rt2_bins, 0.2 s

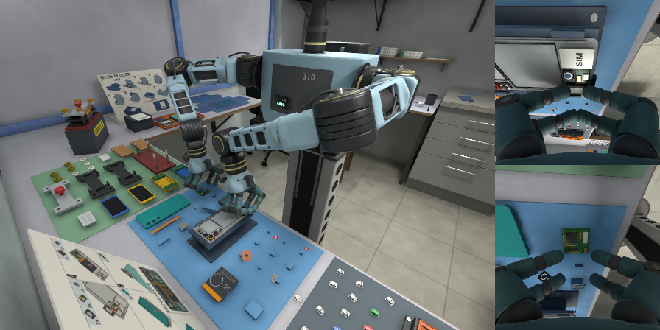R 346 -179 17, -1 21 -98, -100 -5 0, 32, tips 19 -24 109, 19 24 109, -19 24 109, -19 -24 109. L 364 35 49, 5 39 -92, -100 1 -5, 13, tips 18 13 106, 19 -16 107, -19 -6 107, -19 5 107. Base. Camera 725 353 506, -64 -57 -52, -67 74 0

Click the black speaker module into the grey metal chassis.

0 128 128 128 128 128 128 181 128 128 128 128 128 128 128 128 128 128 128 128 128 128 132 128 128 128 255 128 128 128 128 128 128 128 128 128 128 128 128 128 128 128
